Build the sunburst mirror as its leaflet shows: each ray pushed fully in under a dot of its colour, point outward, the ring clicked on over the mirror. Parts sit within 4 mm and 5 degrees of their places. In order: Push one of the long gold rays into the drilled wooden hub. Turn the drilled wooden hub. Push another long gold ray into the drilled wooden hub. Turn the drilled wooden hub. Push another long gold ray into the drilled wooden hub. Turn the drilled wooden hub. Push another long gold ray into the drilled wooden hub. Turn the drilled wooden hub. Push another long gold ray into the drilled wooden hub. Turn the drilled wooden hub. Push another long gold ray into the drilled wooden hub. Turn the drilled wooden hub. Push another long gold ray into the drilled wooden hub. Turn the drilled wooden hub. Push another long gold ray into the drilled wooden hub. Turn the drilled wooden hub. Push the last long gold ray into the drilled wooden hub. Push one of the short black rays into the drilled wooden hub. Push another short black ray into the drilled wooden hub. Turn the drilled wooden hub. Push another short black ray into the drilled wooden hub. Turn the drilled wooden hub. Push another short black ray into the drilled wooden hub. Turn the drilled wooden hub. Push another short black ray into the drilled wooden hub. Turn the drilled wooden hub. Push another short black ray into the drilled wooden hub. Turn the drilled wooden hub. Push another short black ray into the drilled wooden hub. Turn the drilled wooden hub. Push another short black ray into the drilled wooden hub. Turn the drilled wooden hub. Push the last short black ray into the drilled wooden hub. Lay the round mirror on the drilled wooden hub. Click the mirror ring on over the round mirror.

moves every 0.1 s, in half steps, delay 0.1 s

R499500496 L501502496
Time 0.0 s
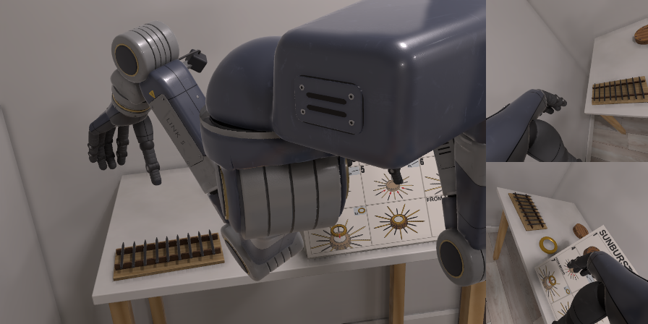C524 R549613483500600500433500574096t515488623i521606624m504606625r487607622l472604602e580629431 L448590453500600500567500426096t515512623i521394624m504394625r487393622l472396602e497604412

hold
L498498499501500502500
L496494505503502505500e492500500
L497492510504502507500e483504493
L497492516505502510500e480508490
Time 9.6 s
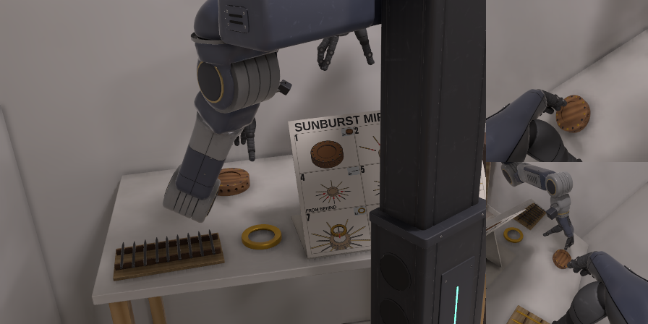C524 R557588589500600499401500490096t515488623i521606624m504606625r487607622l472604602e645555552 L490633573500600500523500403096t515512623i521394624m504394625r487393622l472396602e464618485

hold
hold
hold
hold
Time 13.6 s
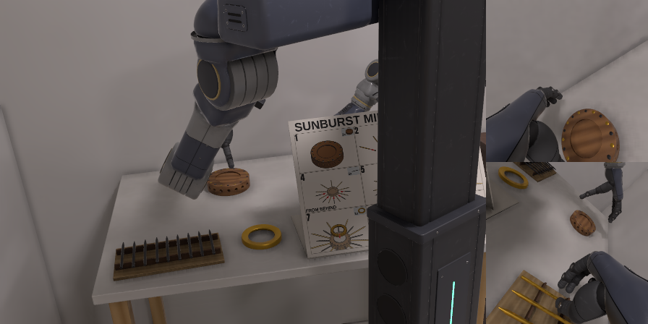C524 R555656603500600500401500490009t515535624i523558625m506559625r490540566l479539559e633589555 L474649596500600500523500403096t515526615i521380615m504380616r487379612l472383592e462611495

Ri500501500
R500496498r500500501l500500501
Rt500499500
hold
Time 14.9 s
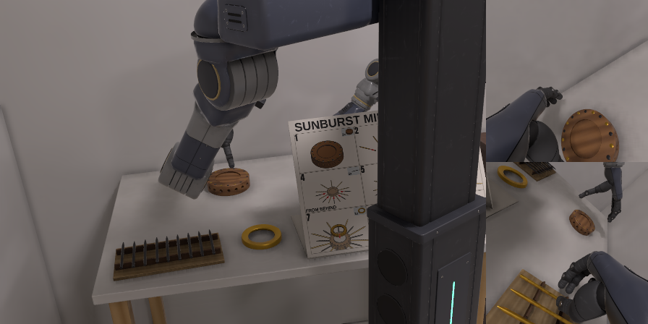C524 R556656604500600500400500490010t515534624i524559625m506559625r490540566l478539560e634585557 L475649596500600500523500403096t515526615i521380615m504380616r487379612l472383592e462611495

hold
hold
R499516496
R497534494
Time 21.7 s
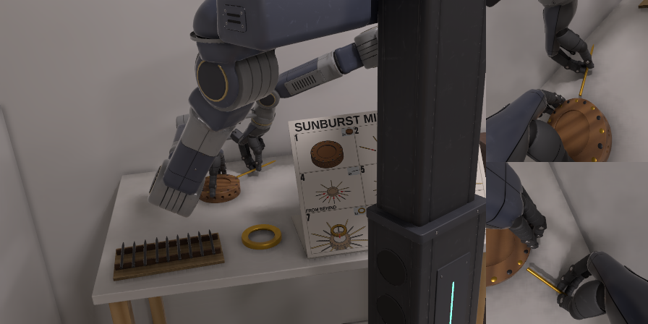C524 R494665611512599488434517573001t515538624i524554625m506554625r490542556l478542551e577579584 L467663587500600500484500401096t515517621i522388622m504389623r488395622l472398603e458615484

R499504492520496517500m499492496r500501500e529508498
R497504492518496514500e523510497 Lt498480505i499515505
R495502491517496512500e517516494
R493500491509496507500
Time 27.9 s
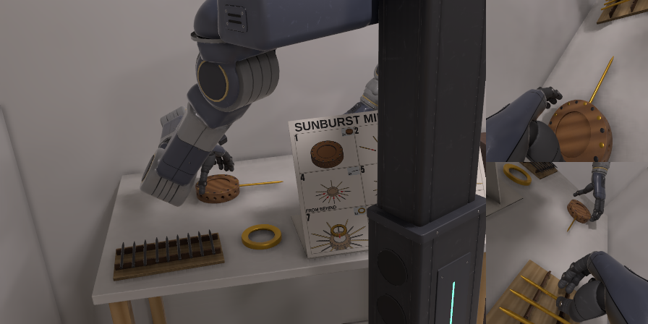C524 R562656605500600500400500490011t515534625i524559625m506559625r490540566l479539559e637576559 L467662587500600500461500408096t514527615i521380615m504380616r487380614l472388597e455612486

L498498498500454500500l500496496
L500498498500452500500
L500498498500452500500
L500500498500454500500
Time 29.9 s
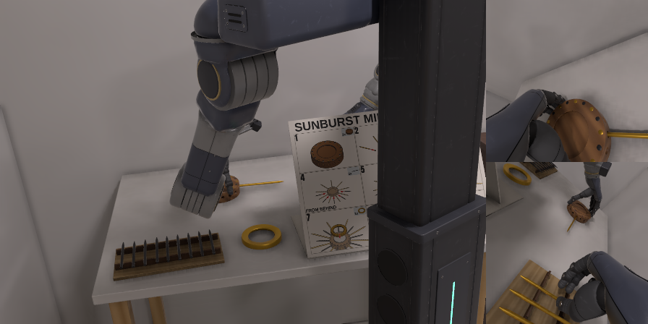C524 R562656605500600500400500490011t515534625i524559625m506559625r490540566l479539559e637576559 L467664587500600500556500417096t515518620i521389621m504389623r487394622l472396603e467618486

Lt500486503i500514505m500508502r500502501l500502501
R500512498 Lt499488503m500509503r501503501l500502501
R499528496
R499532496
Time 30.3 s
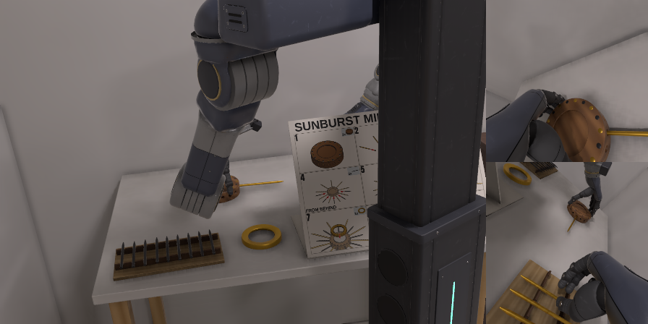C524 R562658604500600500400500490011t515534625i524559625m506559625r490540566l479539559e636579558 L467664586500600500556500417096t516517620i521388622m504389624r487394622l472398604e467618486

R498524498
R500516498500500500500
R500510498e495502505
R500506498
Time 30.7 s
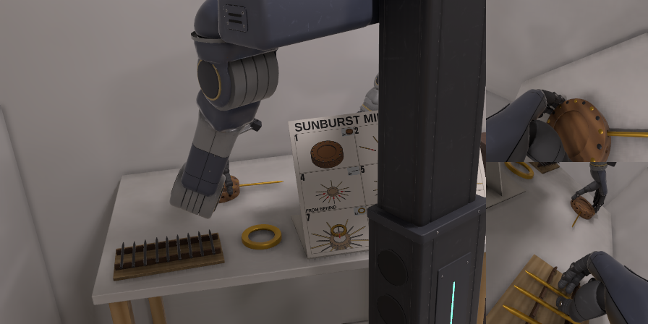C524 R562664604500600500400500490011t515534625i524559625m506559625r490540566l479539559e635581558 L467664587500600500556500417096t516517620i521389622m504390624r488395622l472399604e467619486

hold
R498498498
Rt500504500i500497500m500496500
Rt500506500i500495500m500495500
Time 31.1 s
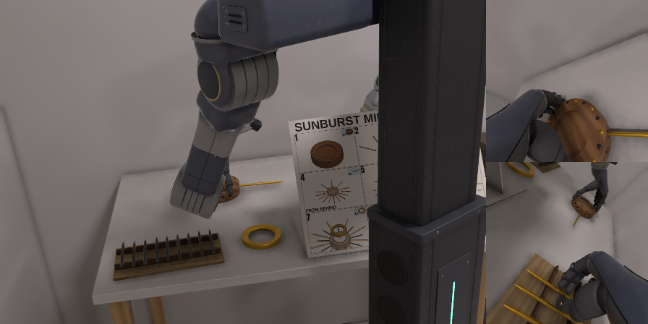C524 R562664604500600500400500490010t515534625i524559625m506559625r490540566l479539559e635581559 L467664587500600500556500417096t516517620i521389622m504390624r488395622l472399604e467619487

Ri500495500m500495500
Rt500506500i500495500m500494500
Rt500504498i499498499m500498499
Rt501509496i499497498m500497497r500500498l500500499
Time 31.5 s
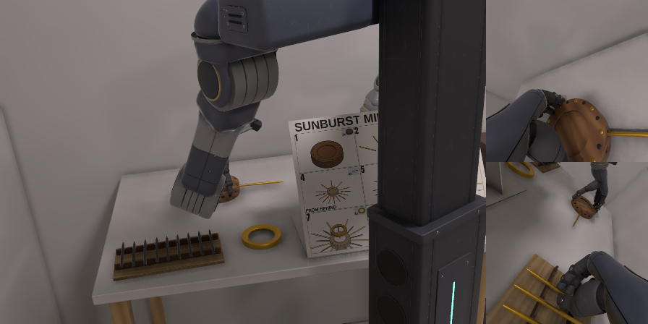C524 R562664604500600500400500490003t515537625i524555626m507555626r490540566l479539559e635581559 L467664587500600500556500417096t516517620i521389622m504390624r488395622l472399604e467619487

Rt502514494i498495497m499495496r500500497l500500497
Rt502514495m499494497
Ri499494498r500500497
Rt501512496r500500497l501501498
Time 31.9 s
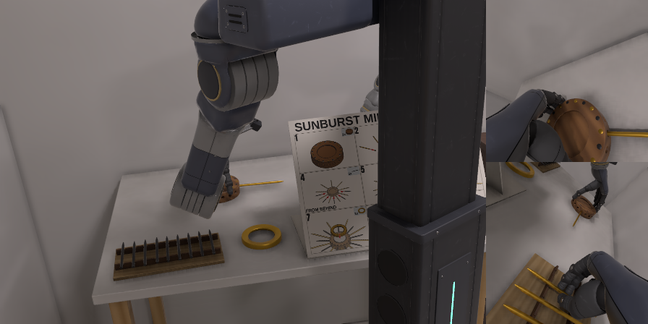C524 R562664604500600500400500490001t515539624i523556625m506555625r490540562l479539556e635581559 L467664587500600500556500417096t516517620i521389622m504390624r488395622l472399604e467619487

Rl501501498
Rr500500497l501501498
Rl500500498
Rr500501497l500500498
R500492498 L500502498500506500500
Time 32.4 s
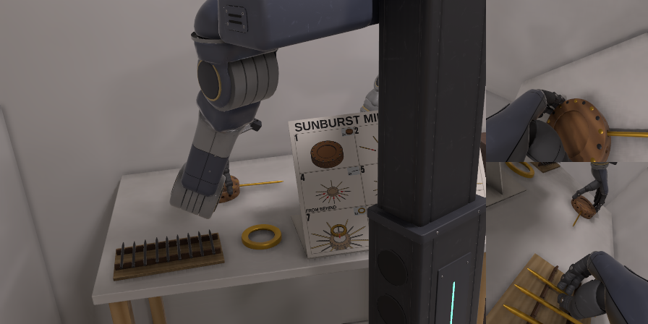C524 R562664604500600500400500490001t515539624i524555625m506555625r490541559l479540553e635581559 L467664587500600500555500417096t516517620i521389622m504390624r488395622l472399604e467619487

R500484498r500501498l500501498 L500502498500512500500
R497476496 L500502498500516500500
R491470493r500501498 L499502496500520500500t497488502i499514505m501508501r500503501e487496494
R483470488500496500500 L499502496500524500500
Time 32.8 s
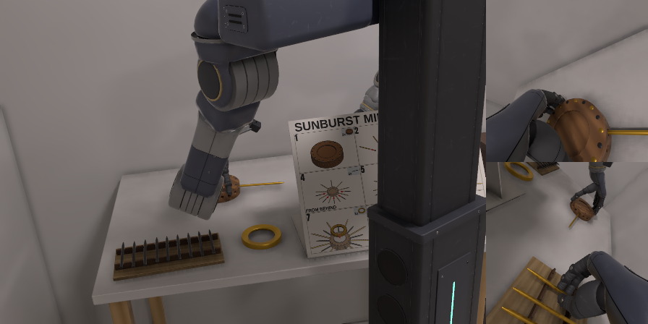C524 R561659604500600500400500490001t515539624i524555625m506555625r490541557l478541551e636578559 L467664587500600500546500411096t517517621i521388622m504390624r487395622l472399604e465618485

R474474481500492500500 L498502498500526500500
R465480475500490500500 L500502498500528500500
R459486473500486500500e485492520 L500502496500530500500t495489502i501514505
R457492470500484500500e481492524 L500502496500532500500
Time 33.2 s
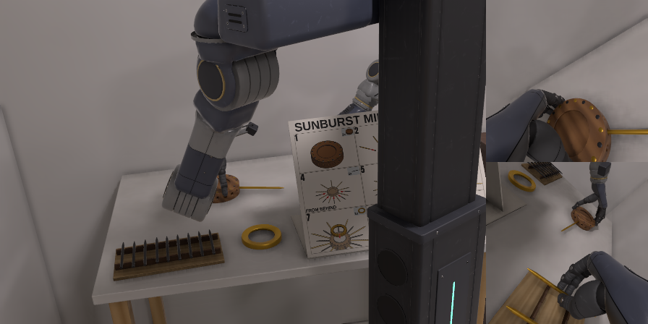C524 R554655599500600500402500482001t515539624i524555625m506555625r490542556l478541551e634576562 L467664587500600501528501404096t517517621i520388622m504389624r487395622l472399604e463618483

R458496468500484500500e479498524 L499502496500534500500
R458498468500484500500e477502523 L498502498500536500500
R458500468500484500500e475504523 L498502498498538502500
R455500470500484500500e471504525 L498502498498538502500t495488502m501508501
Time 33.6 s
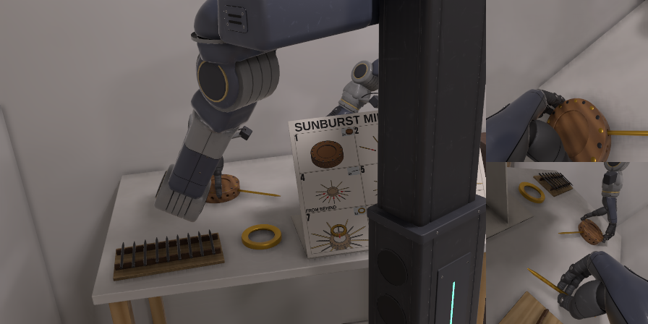C524 R545655593500600500404500470001t515539624i524555625m506555625r490542556l478541551e629576567 L467664587500600500502500400096t516517621i521388622m504389624r487395622l472399604e459617483

R455500470500484500500e469504524 L499502496500538500500
R457500470500484502500e469506522 L499502496500538500500
R458500468500484502500 L500502496500538500500
R458500468500484500500 L500502496500538500500
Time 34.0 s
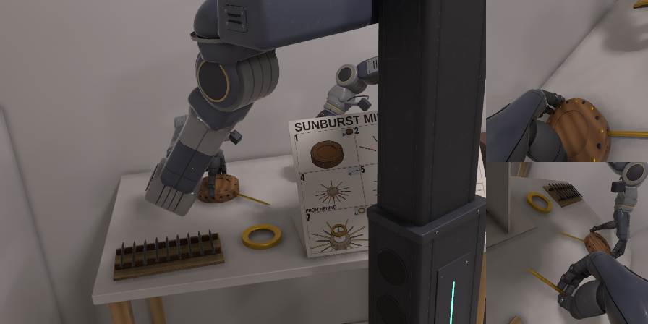C524 R534655586500600500410500457001t515539624i524555625m506555625r490542556l478541551e623577571 L467664587500600500471500404096t515517620i521388622m504389624r487395622l472399604e455614484

R455500470500484500500 L499502496498538500500
R455502470500484500500 L498502498498536500500
R457502470500484500500e459502523 L500502498500534500500
R457500470502484500500 L500502496500534500500
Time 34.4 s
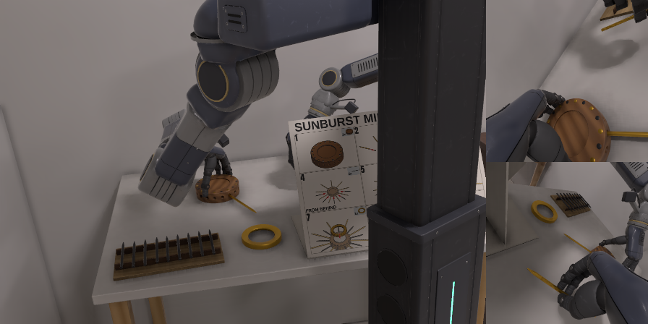C524 R524656580500600500416500446001t515539624i524555625m506555625r490542556l478541551e615578576 L467664587500600500448500415096t515517620i521388622m504389624r487395622l472399604e453610488

R457500470502484500500 L500502496500532500500
R458500468500484500500 L500502496500528500500
R458502468500484500500 L499502496500526502500
R457504470500484500500e450504516 L498502498500524502500
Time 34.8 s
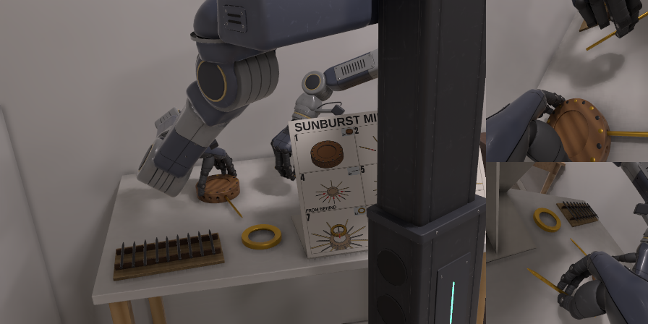C524 R515657574500600500423500436001t515539624i524555625m506555625r490542556l478541551e605579580 L467664587500600500431500427096t515517620i521388622m504389624r487395622l472399604e452607493

R457504470500484502500e448504516 L498502498500522500500
R457506472500484502500 L500502496500518500500t497489502i499514505r501504501
R457508472500484500500 L500502496500514502500
R461510473500486500500 L500502496500510500500
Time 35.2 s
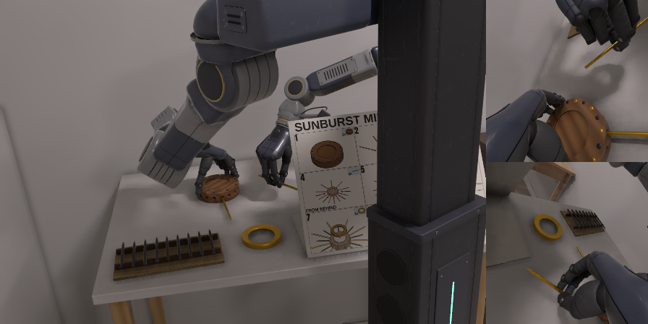C524 R506658569500600500430500428001t515539624i524555625m506555625r490542556l478541551e594581582 L467664587500600500424500435096t515517620i521388622m504389624r487395622l472399604e453604496

R465512475500486500500
R468514480502488500500
R472514484502492500500
R478512485500496500500e468506498
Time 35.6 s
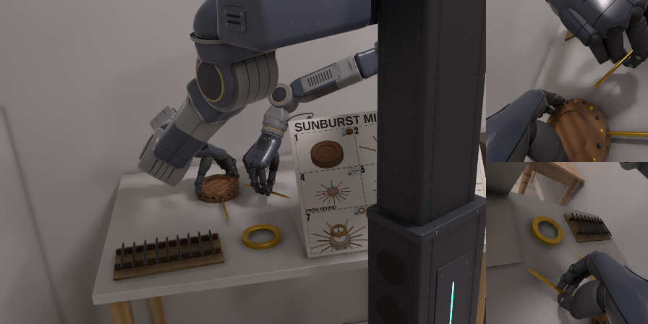C524 R499661565500600500437500423001t515539624i524555625m506555625r490542556l478541551e585584583 L467664587501600500423501436096t515517620i521388622m504389624r487395622l472399604e453604497

R481512488e474504499
R487510492
R491508493
R495504495
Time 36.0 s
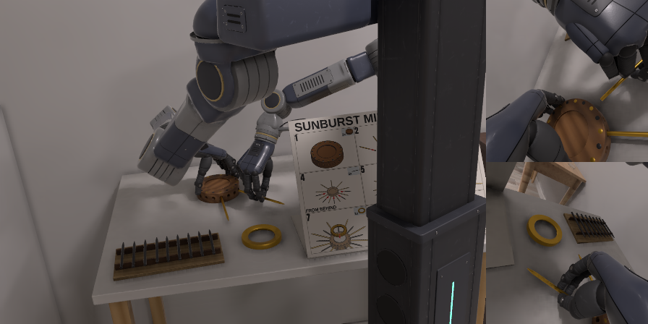C524 R496664563500600500437500422001t515539624i524555625m506555625r490542556l478541551e581585582 L467664587501600500423501436096t515517620i521388622m504389624r487395622l472399604e453604497

hold
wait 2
R498502502 Lt498489502m500508502
R497504506500498500500
R497506506500496500500t500511497i498493498m500493497r499501500l500501500
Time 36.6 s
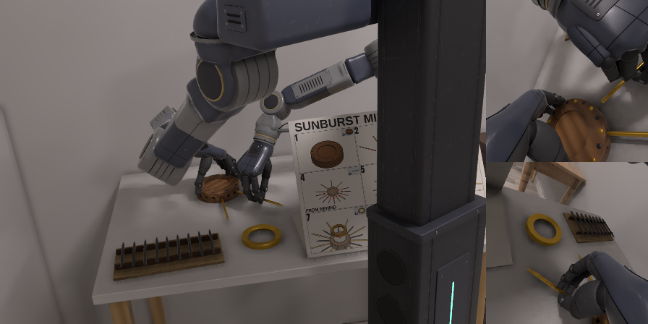C524 R495664564500600500438500422001t515539624i524555625m506555625r490542556l478541551e580585582 L467664587501600500423501436096t515517620i521388622m504389624r487395622l472399604e453604497

R496506503
R496504503500496500500 L500502498500500502500
R498502504t501513496i499495498
R498502504
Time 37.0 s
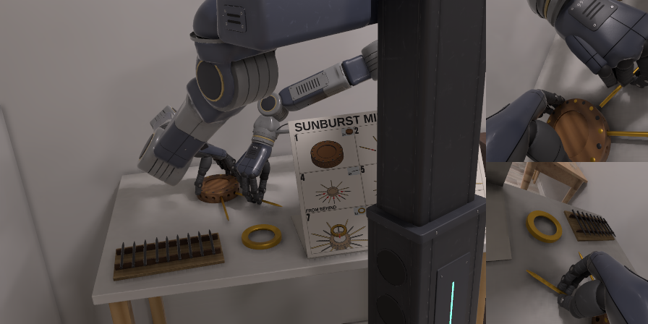C524 R494666565500600500440500420001t514538625i523554625m507554625r490543556l478542551e578586581 L467664587500600500423501436096t515517620i521388622m504389624r487395622l472399604e453604497

R493500505
R491500507
R491500505
R491498505
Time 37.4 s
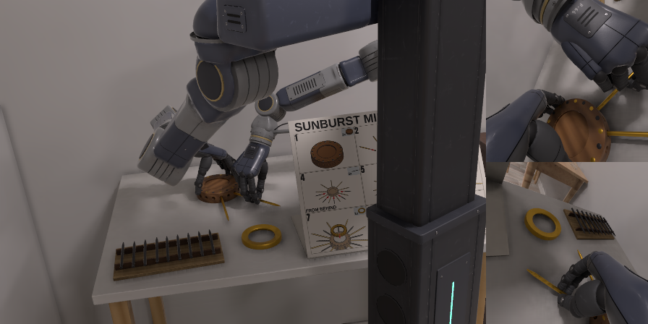C524 R493666566500600500440500420001t514538625i523555625m507554625r490543556l478542551e576587581 L467664587501600500423501436096t515517620i521388622m504389624r487395622l472399604e453604497

R491498505
R493498505502498502500
R493500505
R491500505500500500500
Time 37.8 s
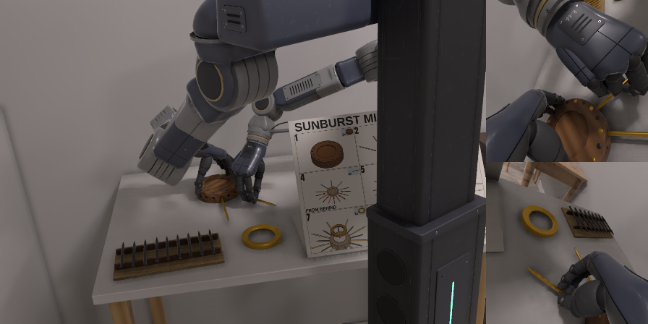C524 R491666568499600500440500420001t514538625i523555625m507554625r490543556l478542551e575587581 L467664587501600500423501436096t515517620i521388622m504389624r487395622l472399604e453604497

R491498505
R491498507
R491498507
R493500505
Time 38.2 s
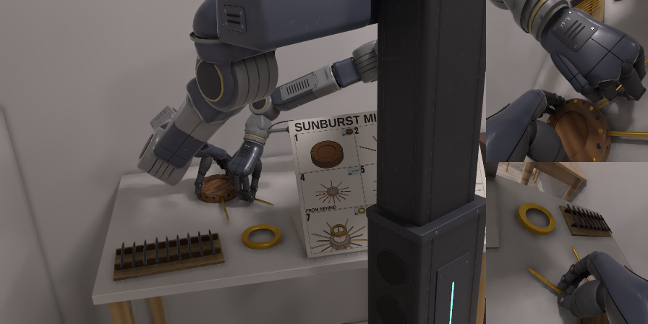C524 R489666569500600500440500420001t514538625i523555625m507554625r490543556l478542551e572587581 L467664587501600500423501436096t515517620i521388622m504389624r487395622l472399604e453604497

R494500503
R496498501
hold
hold
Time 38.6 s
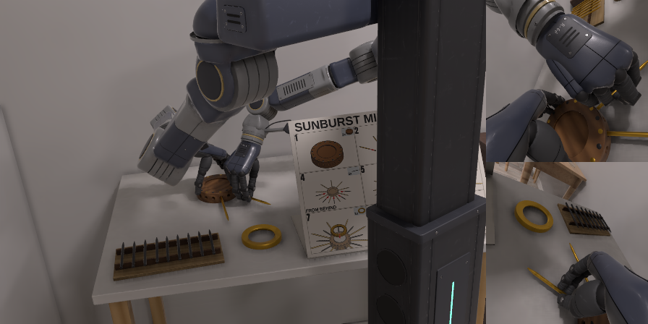C524 R488666570500600500440500420001t515538625i523555625m507554625r490543556l478542551e571587580 L467664587501600500423501436096t515517620i521388622m504389624r487395622l472399604e453604497

Rt500512496m499494497
Rt500506498i500497499m500497499 Lt498490502i500513505m500508501r501505501
Rt500499500i500501500m500501500
Rt500498500i500502500m500502500
Rt500497500i499503500m500503500
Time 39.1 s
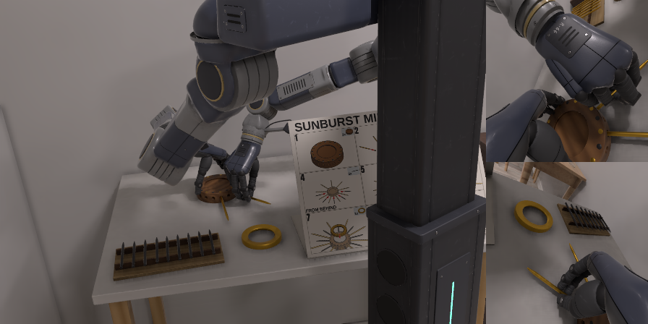C524 R488666570500600500440500420005t515537625i523556626m507556626r490543556l478542551e571587580 L467664587501600500423501436096t515517620i521388622m504390624r487395622l472399604e453604497

Rt500497500i500504500m500504500 L499502496
Ri500503500
Ri500501500r500499502l501498503
Rr500498506l500499503
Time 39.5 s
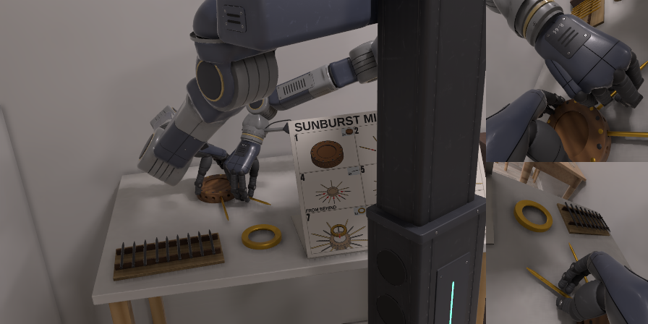C524 R488666570500600500440500420011t515534625i523560625m507560626r490543557l478542552e571587580 L467664587501600500423501436096t515517620i521388622m504390624r487395622l472399604e453604497

R500494498r500499504l501498505e496492503
R500486498i501500500l500499503
R517474492500504500500r500500502l500500502
R542462483500508500500l500500502
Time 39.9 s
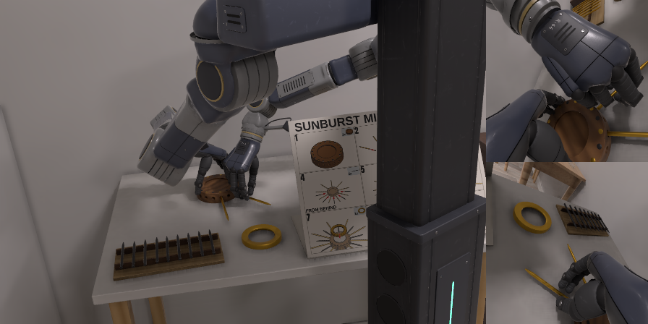C524 R489663570500600500439500421011t515534625i524560625m507560626r490541561l478540556e573585582 L467664587501600500423501436096t515517620i521388622m504390624r487395622l472399604e453604497

R566458488500516500500r500500502e583474512
R586464503500524500500r500500502e604474505 Li500512504m500507501
R596474522500528500500r500500502l501500501e612478494 Lt499495501i500505502m500503500r500502500
R596486536498528500500r500500502l501500501e605486483 Lt500501500i500499500m500499500r500499500
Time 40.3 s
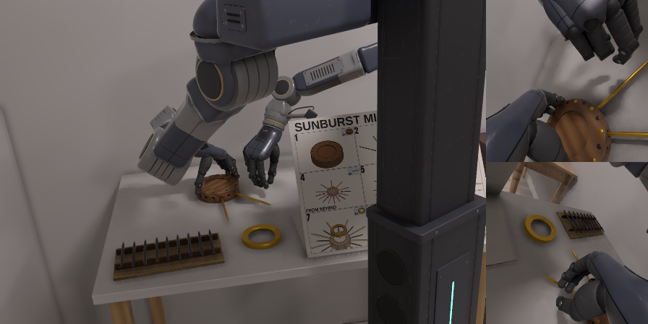C524 R509655572499600501425500434011t515534625i524560625m507560626r490541564l478540558e596579583 L467664587501600500423501436096t515518620i521388622m504389624r487395622l472399604e453604497

R593494546498528500500e596490474 L498496498500496502500t500502499i500498499m500498499r500498499l500498499
R591498550500530498500l500499501e589494467 L496490500500492502500t500503498i500496498m500497498r500497499l500497498
R591498550500530498500r500499501e583492462 L496488501500478500500t500503497i500496497m500496497r500496498l500495497
R593498550500528500500e576492459 L498494498500462500500t499505497i500489492m500492494r500492495l500490493
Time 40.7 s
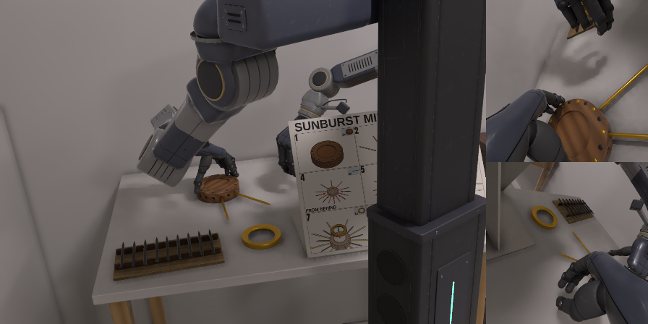C524 R529655583499600500412500452011t515534625i524560625m507560626r490541565l478539559e617577575 L467662587500600500432500427096t515522618i521387621m504385621r487391621l472395602e452605495

R593498550500528500500e568492456 L500498496500452500500t498506496i500488492m500492494r501492495l500488491
R591498550500530498500e560494455 L500498498500450500500m500495496r500492494l500492493
R591498550500530498500e554496454 L500498498500450500500t501502498i500500498r500493495l500494495
R591498550500528500500e548496456 L500498498500450500500i500503501
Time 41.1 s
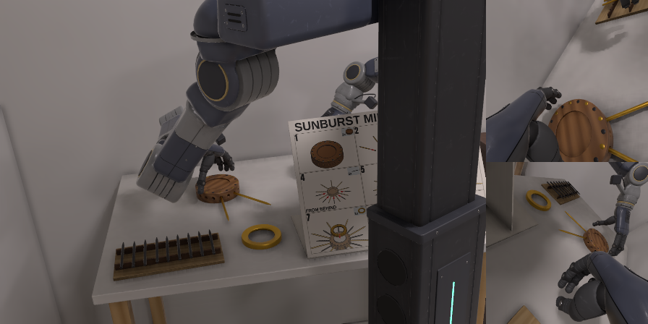C524 R550654594499600500404500473011t515534625i524560625m507560626r490540566l478539559e631576565 L467662587500600500463500407096t514526615i521378614m504379617r487381614l472384593e453611487

R589500547500526500500e537498460 L500500498502458500500t501500500r500497498
R581500544500526498500e529500465 L500508498502470500500i500501501
R566504536500520498500e517504476 L500510498500482500500r500499500
R547510526500510500500e507504489 L500506498500492500500t500499500i500502501m500502500l500501501
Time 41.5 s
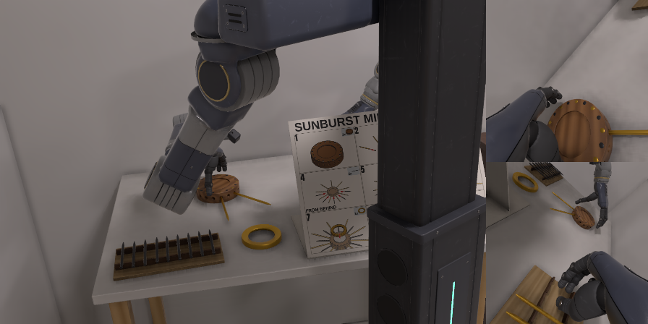C524 R565655603500600500401500488011t515534625i524560625m507560626r490540566l478539559e639576556 L467663587500600500482500402096t515526615i521380615m504379617r487379613l472383592e456614484

R527508513e500504498 L498504498500496500500t500493504i500510506m500510506r500508506l500509507
R510502503 Lt500488507i500513508m500512508r500512508l500512509
Lt500489507i500512507m500511507r500513508l500511508
L500498496500498500500t500496503i500512505m500512504r500513504l500510506
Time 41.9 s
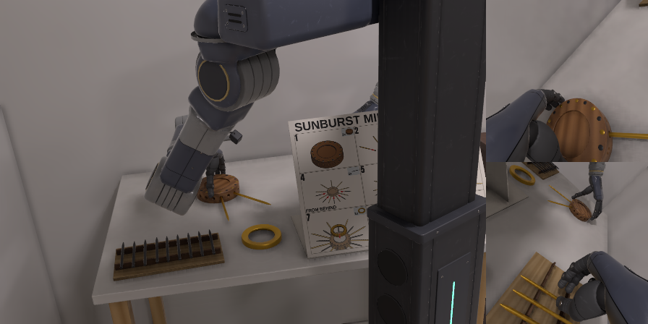C524 R569656605499600500401499490011t515534625i524560625m507560626r490540566l478539559e639576555 L467664587500600500484500401096t515520620i521389622m504390624r487391621l472395601e456614484

Lt500502498i500503501m500500499r500505502l500503502
Lt501496500i500505501m500500499
Lt501486503i500505501m500499499
Lt501485505i500506502m500503501
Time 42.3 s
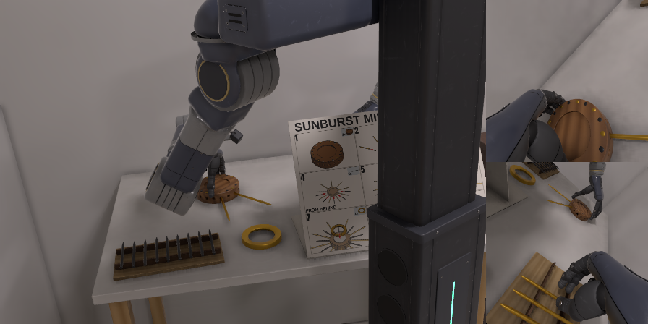C524 R568656605500600500401500490011t515534625i524560625m507560626r490540566l478539559e639576556 L467664587500600500485500401096t516518619i521389621m504390623r487394622l472397603e456614484

Lt500486504i500510504m500506502r500502500l500501501
Lt499489503i500514505m501509502r500503500
hold
R498510498 Lt498490502
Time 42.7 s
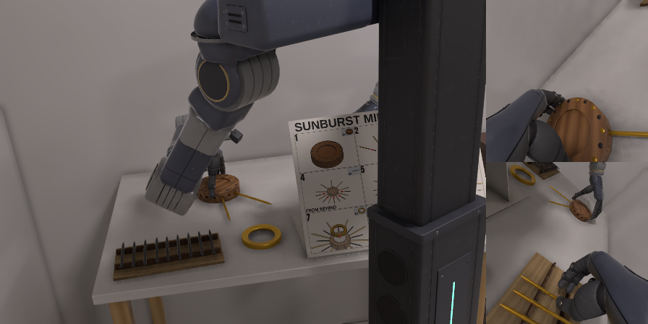C524 R568656605500600500401500490011t515534625i524560625m507560626r490540566l478539559e639576556 L467664587500600500485500401096t516517620i521389622m504390624r487395622l472398603e456614484

R498526498
R498532498
R500526498
R500518498
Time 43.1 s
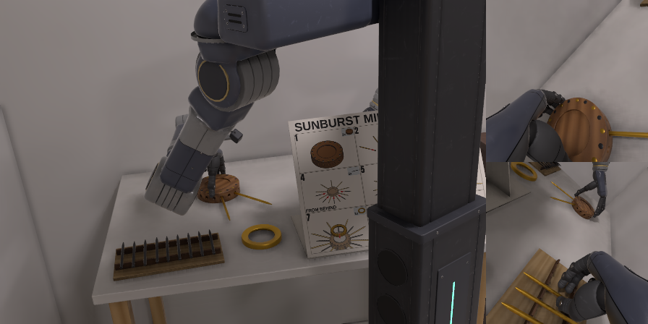C524 R568663605500600500401500490011t515534625i524560625m507560626r490540566l478539559e637580556 L467664587500600500485500401096t516517620i521389622m504390624r487395622l472398604e456614484

R498512498
R498506498 Lt498490502i499514505r501503501
R500502498 L500502498
hold
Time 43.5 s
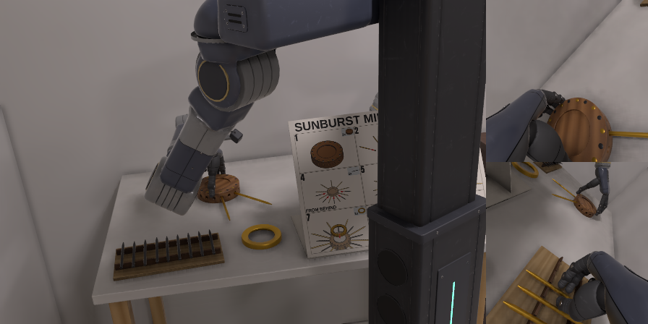C524 R568664605499600500401499490011t515534625i524560625m507560626r490540566l478539559e637582555 L467664587500600500485500401096t516517620i521389622m504390624r488396622l472398604e456614484

Rt500502500i500499500m500498500
Rt500507500i500495500m500494500
hold
Rt500507500i500494500m500494500
Rt500504499i499498500m499498499
